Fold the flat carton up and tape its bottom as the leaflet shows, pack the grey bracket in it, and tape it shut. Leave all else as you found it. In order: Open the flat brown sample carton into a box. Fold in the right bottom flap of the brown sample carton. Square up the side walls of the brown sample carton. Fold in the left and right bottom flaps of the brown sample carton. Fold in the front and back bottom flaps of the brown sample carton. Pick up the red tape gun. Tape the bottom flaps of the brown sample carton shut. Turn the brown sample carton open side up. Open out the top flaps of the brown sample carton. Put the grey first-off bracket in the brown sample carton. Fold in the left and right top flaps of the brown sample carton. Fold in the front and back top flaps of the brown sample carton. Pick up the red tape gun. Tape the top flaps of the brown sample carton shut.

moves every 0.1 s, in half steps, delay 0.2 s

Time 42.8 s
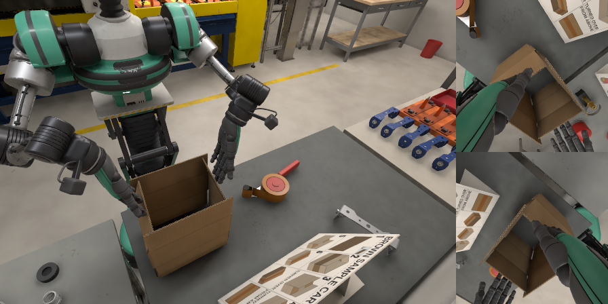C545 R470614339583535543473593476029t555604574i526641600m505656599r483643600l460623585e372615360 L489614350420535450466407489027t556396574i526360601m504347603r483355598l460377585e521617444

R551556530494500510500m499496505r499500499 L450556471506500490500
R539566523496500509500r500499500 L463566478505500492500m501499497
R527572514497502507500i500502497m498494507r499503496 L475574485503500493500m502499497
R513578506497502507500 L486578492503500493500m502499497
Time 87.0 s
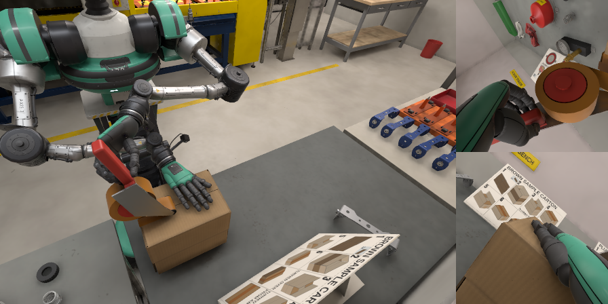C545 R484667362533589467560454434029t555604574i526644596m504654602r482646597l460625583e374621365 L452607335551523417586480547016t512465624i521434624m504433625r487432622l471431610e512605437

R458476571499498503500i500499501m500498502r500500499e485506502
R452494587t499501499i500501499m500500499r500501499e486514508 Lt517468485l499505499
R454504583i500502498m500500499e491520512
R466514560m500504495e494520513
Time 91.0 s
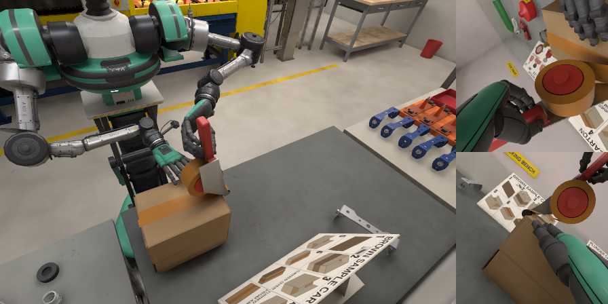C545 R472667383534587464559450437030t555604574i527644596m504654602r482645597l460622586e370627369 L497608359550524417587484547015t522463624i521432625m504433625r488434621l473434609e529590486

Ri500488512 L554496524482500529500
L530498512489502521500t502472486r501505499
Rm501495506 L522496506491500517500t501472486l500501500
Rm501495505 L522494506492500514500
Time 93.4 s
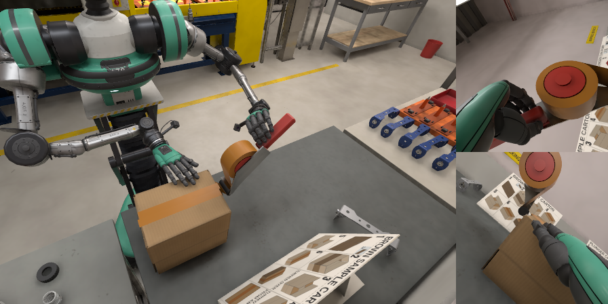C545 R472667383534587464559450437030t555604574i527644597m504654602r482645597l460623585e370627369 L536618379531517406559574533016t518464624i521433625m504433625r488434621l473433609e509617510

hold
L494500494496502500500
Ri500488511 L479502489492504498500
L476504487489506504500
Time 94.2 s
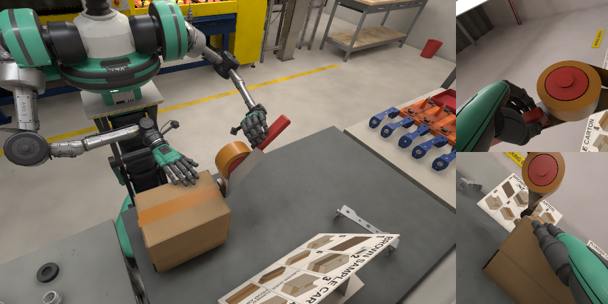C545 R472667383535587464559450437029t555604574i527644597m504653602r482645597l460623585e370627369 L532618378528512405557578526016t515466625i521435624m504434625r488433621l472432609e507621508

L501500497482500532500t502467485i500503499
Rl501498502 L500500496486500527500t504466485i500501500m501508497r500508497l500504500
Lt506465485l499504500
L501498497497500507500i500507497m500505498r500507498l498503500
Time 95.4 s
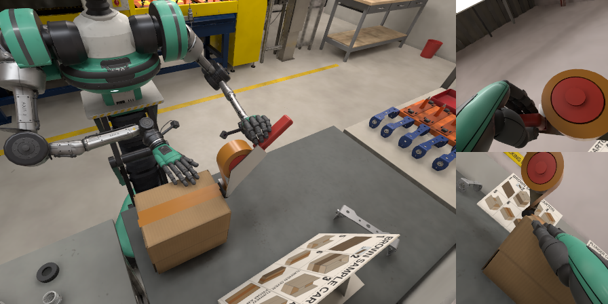C545 R473667383535587464559450437029t555604574i527644597m504653602r482645597l460622585e370627369 L532618378526503403526596510017t506470624i520441623m505434625r489427622l474421609e497633503

Ri500488511l501498503 Lt521462483l493507501
R497524499509498511500 Lt522461483m500505498r499507498l492508501
Ri500487511 L496498498t523461483
Rl501498502 Lt524461482l491508501
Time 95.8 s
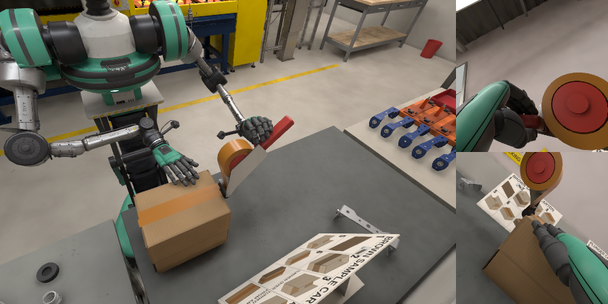C545 R473667383535587464559450436029t555604574i527644597m504653602r482645597l460623585e370627369 L532618378525500403517598505017t504470624i520442622m505434624r489426621l475419609e495636502

Rm501494507r501496504l501498502 L496504498t525461482i501500500
Ri500486513 L497516495t526460482r499507499
L495528496497502507500l490507500
L494532494i499501499
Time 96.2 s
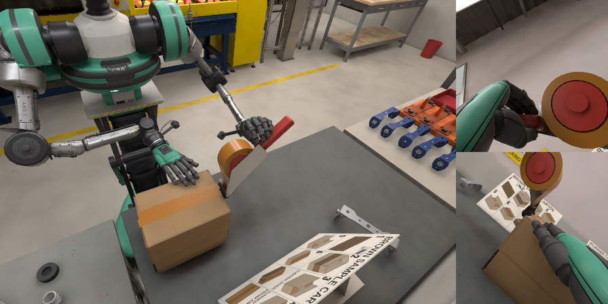C545 R473667383534586463559450437029t555604574i526643597m504653602r482645598l460623585e370627369 L532619378526500403518598505017t505470624i521441623m505434624r489426621l474419609e495636502

Ri500487513 L494532494497502507500r499507498
Rm501495506 L494532494l490509500
Ri500488512 L495526496t525460481i500501500
Rm501494506
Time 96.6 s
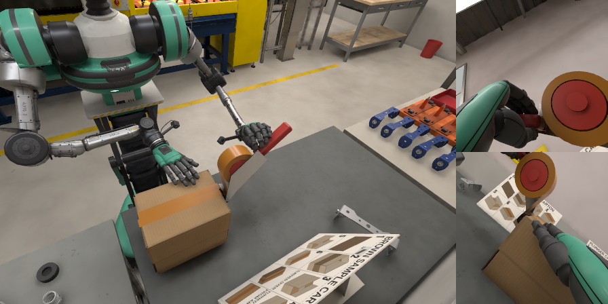C545 R473667383535586464559450437029t555604574i526643597m504653602r482645597l460623585e370627369 L532625378526500403519598505017t505470624i520441622m505434624r488426621l473419609e494636501

Rm501492508r502496504
R496524498i501487512m501493507 L494500494498504508500
Rm501495505 Ll490509500
Rr502496505 L492500495
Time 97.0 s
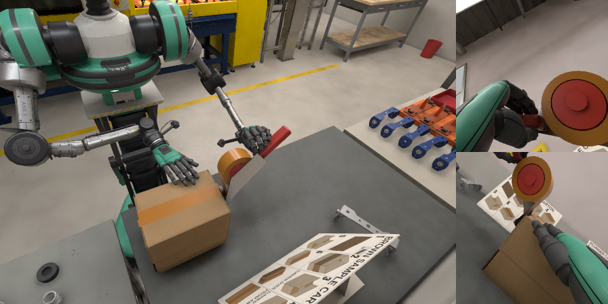C545 R473667383535586464559450437029t555604574i526643597m504653602r482645597l460623585e370627369 L532627378526500404519598505017t506470624i520441622m505434624r488426621l473420609e493637500

Rm501495505 L495498496502502499500r499506499l489509500
L498496497512502481500
L502494499519502465500
Rr501496504 L505492501523504461500i500503499l490508500
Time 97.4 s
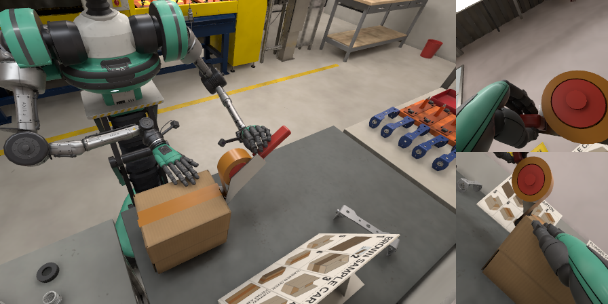C545 R473667383535586464559450437029t555604574i527643597m504653602r483645598l460623585e370627369 L532627378526502404524597508017t507470624i520441623m505434624r488427621l472421609e494636501

R497522499 L507490503524502458500i500506498m500507498r500506499l491507500
R497518499l500499502 L508486502526502457500t517464482i499509497l495507500
R497502499 L505466501522502463500t514467483i499513496m499509497r500505499l500507500
R497478499i500488511r501497504l500499501e502486487 L504430500516500472500t510469484i499516495r500505499l503504500
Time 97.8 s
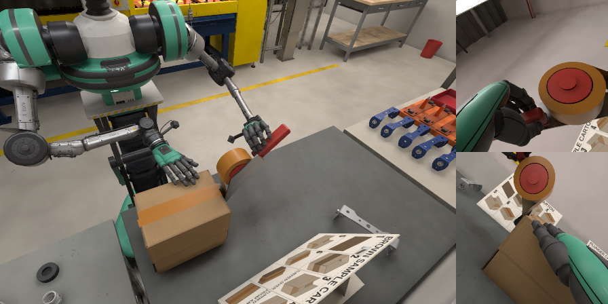C545 R472667383534587464559450437029t555604574i527643597m505653602r483644598l460623586e370626369 L534626379528511405556579526016t519464624i521433625m505432625r487430621l464429609e505625506

R491454493l500501499e498476480 L499410498511500479500t505471486i499518494m500510496l508503500
R480438486508498509500i499491508m500500501r500501499l500501498e485470474 L490408494510500482500
R462434471511498510500i499500500m499504496r499503497l499502497e463462469 L471420487509500480500t501472487i499519494r500502500
R441442456513496513500i500507494m499504495r499503496l499501498e438454462 L451436476510500478500
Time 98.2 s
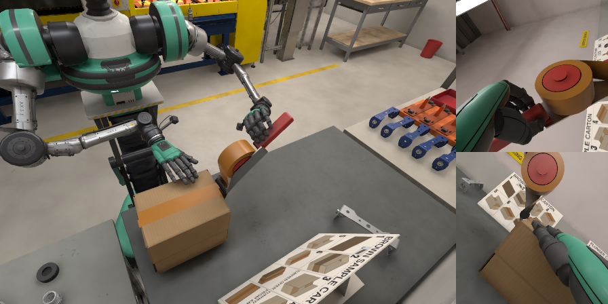C545 R471659382531589467562455435021t555604574i527632608m505649607r484642601l461622586e368623366 L534611378530516406569564533015t524463623i520432625m504433625r487434620l471433609e513611511

R427450443515494517500i500509492l500500499e418446463 L439448468512502477500
R421454438516494519500i500509491r499502497e407440469 L436458466512502477500t500471487r500503499l501501500
R422454439515496517500r499502497e406436479 L437462468512500477500
R427456443514496515500e411436488 L440466470511500479500
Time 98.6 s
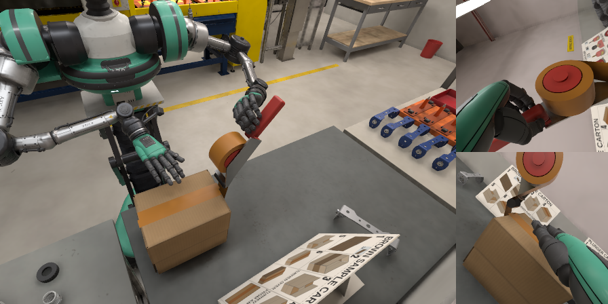C545 R459650374523594476567466434027t555604574i527639601m504653602r483643601l460622585e358616360 L524601373533519407578550537015t523463624i520432625m504433625r487434621l472434609e517603510

R435462453513496513500r500502497l500500501 L450470474510500482500t499471486
R452474466509496511500 L464478482506502487500
R471482478506498506500r500503497l499500500 L479484489502500492500t498471486r501503500
R480488486505498504500 L486490492502500496500
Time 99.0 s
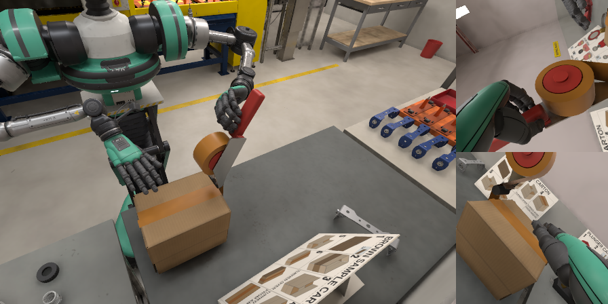C545 R444642363514598485572479434029t555604574i527643597m504653602r482642601l460623585e340603357 L513595367536521409584535541015t522463624i520432625m504433625r487434620l473434609e523592505

R483488487503500505500r500503496 L486490492502502496500t497471486
R482490485503500505500r500502497 L486488492501502495500
R482490485504498502500r500500499l501500500 L483488491501500495500
R480490486504498502500r500499501 L483488491502500496500t496471486r501504499
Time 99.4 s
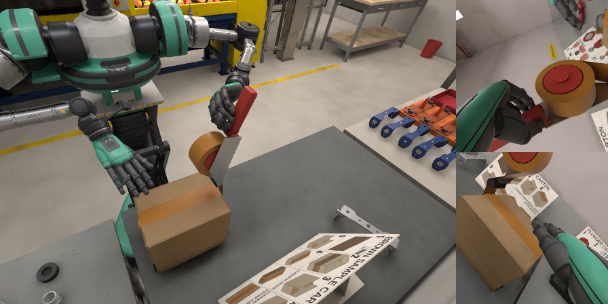C545 R440639360511599488574484434029t555604574i527643597m504653602r482646597l460623585e333598358 L510593365536521409586529541015t520464624i520433625m504433625r487434621l473434609e526586502

R480488486503498505500r500499501 L483486491502500496500
R479488484503500505500 L485486490501500495500
R474486480505498504500 L482484490503500493500t496471486l502502500
R472484480506498506500 L479482489505500492500
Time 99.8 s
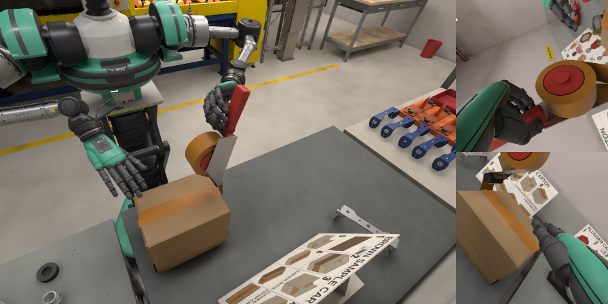C545 R436638357508599490575487435029t555604574i527643597m504653602r482645597l460622585e329596359 L507592364537522410587526542016t519464624i520433625m504433625r488434621l472434609e526583500

R471484478506498506500 L477480488505500492500t495471486
R471484478506498506500 L475482489505500492500
R469482479506498506500 L477482488504500491500
R456474468508498509500 L466476483506500487500
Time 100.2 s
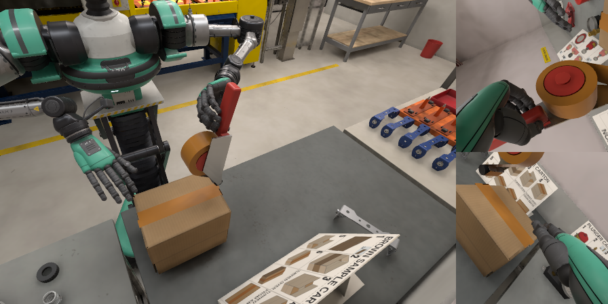C545 R430634352504600495576493436029t555604574i527643597m504653602r482645597l460622585e323591361 L502589361539523411588519543016t518465624i520434625m504434625r488434621l473433610e528578495

R436464452512496512500 L450468474509500480500t495470486l501502499
R422456439514494515500 L437462468512502477500e506438436
R417454438515494517500e461462525 L436462466513502476500e499424428
R425460444516494519500 L450462467512500474500t494470486l501501500e493430434
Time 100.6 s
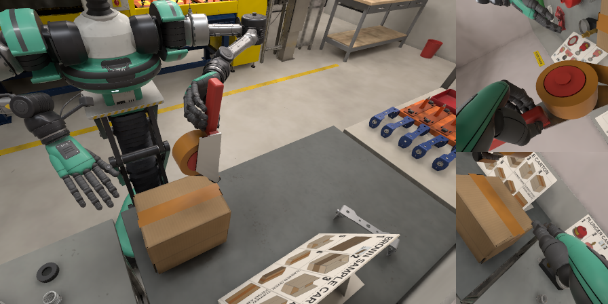C545 R418628344496600502578504438029t555604574i527643597m504653602r482645597l460622585e315585366 L493584356541524412590504544016t518465624i520434625m504434625r488434621l473433609e530571485

R440466454516494516500 L467468471513500476500e491448442
R456474465513496513500 L498480478514506489500
R466478474 L527488486515512505500
R476486484502498503500 L551492493513516518500e496486516
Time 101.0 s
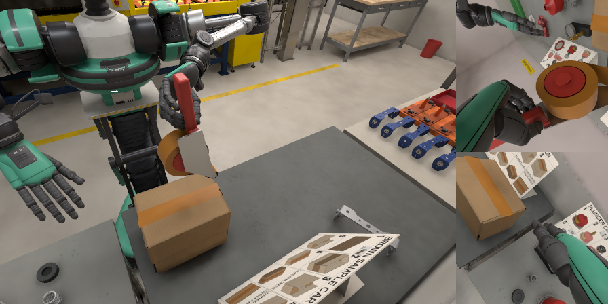C545 R405622335486598511580518442029t555604574i527643597m504653602r482645597l460622585e312581368 L486579351545525414589486543016t517465624i520434625m504434625r488434621l473433609e529561475

R486490492 L563494497511514519500e504516514
R491494496 L568500497510514520500t494470486i501517494m501508497l500501500e510544506
L578506498512516521500e512554500
L594510498514518524500
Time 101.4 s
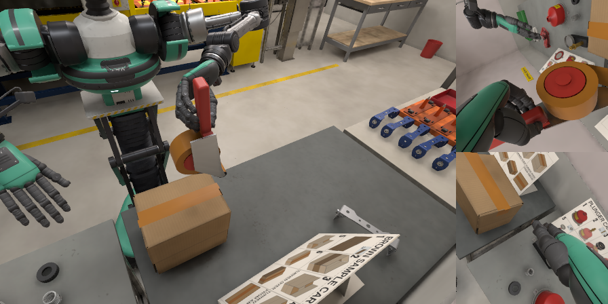C545 R401619332484598512580521443029t555604574i527643597m504653602r482645597l460622585e311580369 L496578349534537413594492533016t517465624i520434625m504434625r488434621l474433609e528558477

L606508498515520526500
L607508497516522528500
L575504497510516520500
L532500499503508510500t494469485i499515494m500507497r500504499
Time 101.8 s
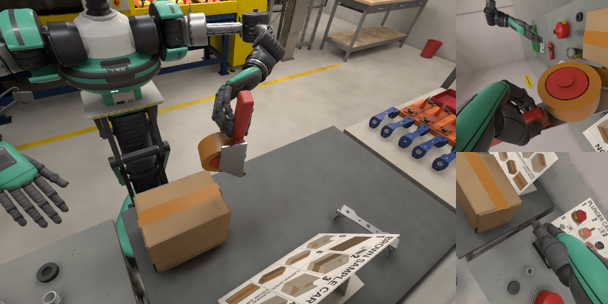C545 R400619331484598512580521443029t555604574i527643597m504653602r482645597l460622585e310580369 L515581348515550415598505520016t516466624i521435624m505434625r488433621l474432609e530569475

hold
hold
L497496502502498499500
hold
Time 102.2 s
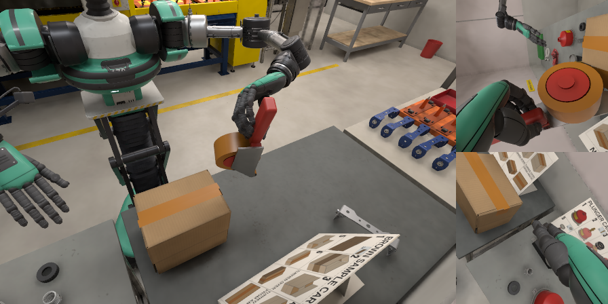C545 R400619331483598512580521443029t555604574i527643597m504653602r482645597l460622585e310580369 L522582348507554416598511515016t515466624i520435624m504434624r488432621l473431609e530571470

R500498500
R499498498
R497498499 L498498501
hold
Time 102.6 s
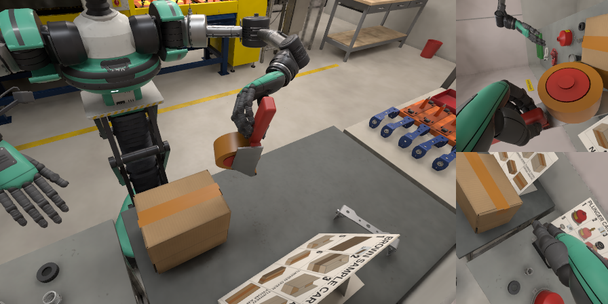C545 R400619331483598512580521443029t555604574i527643597m504653602r482645597l460622585e310580369 L522582348508554416598510516016t514466624i520435624m504434624r488432621l473431609e530571470

hold
Lt496469485m500507498l499503499
R510502506497502499500
R547512521493504492500
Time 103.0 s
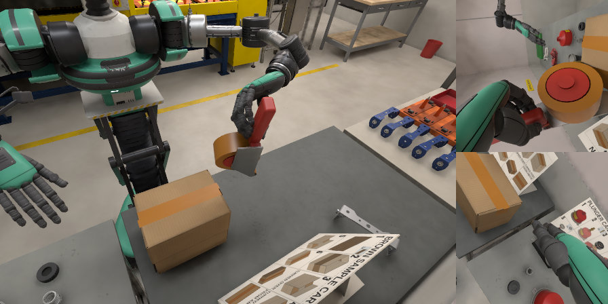C545 R400619331483598512580521443029t555604574i527643597m504653602r482645597l460622585e310580369 L522582348508554416598510516016t514466624i520435624m504433624r488432621l473431609e530571470

R581522535488506488500
R598526544487506487500
R601524545486506485500
R600526543486506485500
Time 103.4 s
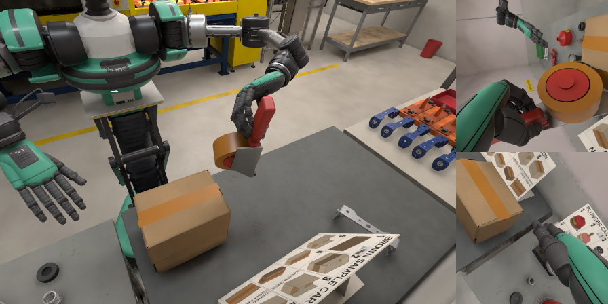C545 R411622335489599507579513440029t555604574i527643597m504653602r482645597l460622585e314581367 L521582348508554416598510516016t514466624i520435624m504433625r488432621l473431609e530571470

R598526544485506483500
R598526544485506483500e573526466
R598526544486506485500e579532469
R598526544486506485500e590536475 L499496503
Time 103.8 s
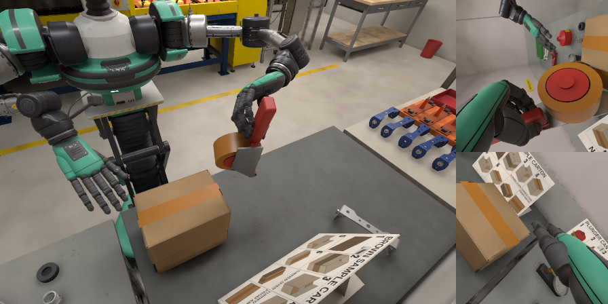C545 R432627344500600498577499436029t555604574i527643597m504653602r482645597l460622585e326587359 L522582347508554416598510516016t514466624i520435624m504433625r488432621l473431609e530571470

R598528544486506485500e594540482 L499496505
R598526544485506483500e596540489 L501496509
R597526542485506483500e600540496 L500496512
R598526544486506485500e600540504 L499494514
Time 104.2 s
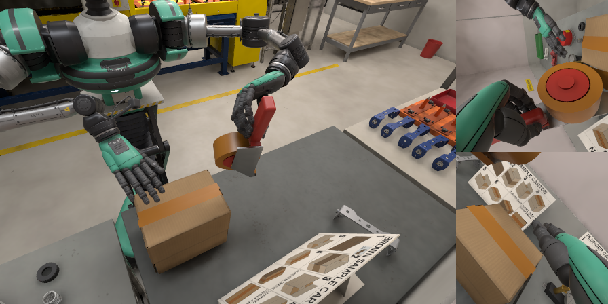C545 R453632352510599489573485433029t555604574i527643597m504653602r482645597l460622585e344594353 L522582348508554416598510516016t514466624i520435624m504433625r488432621l473431609e530571470

R594530542486506485500e598538512 L499494517
R584530536486506485500 L501492521498498501500
R568538529487504487500 L500494523495494503500
R546550519488502488500 L498494529482482506500
